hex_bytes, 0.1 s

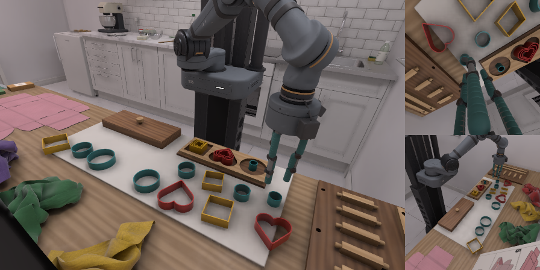R 199 351 426, 1 100 1, -94 1 33, 42. Camera 437, 2 50 86, 100 -4 0

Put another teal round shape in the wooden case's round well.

8277EA87780280A80FAC2
